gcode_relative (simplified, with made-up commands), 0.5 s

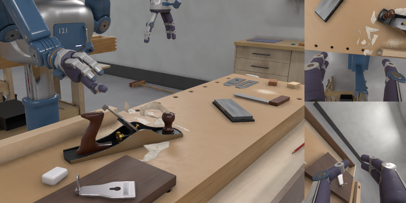R 734 -340 1163, 98 -7 -18, 11 -55 83, 28, tips 0 -23 146, 12 21 146, -12 22 147. L 558 117 1216, 0 0 -100, 1 -100 0, 126, tips 0 75 145, 12 -74 147, -12 -74 147. Camera 1274 -805 1337, -60 74 -30, 77 63 1

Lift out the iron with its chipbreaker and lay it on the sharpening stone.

T1 G91 G1 X-36.8 Y49.5 Z15.4 A-25.5 B6.1 C11.4 S28.2
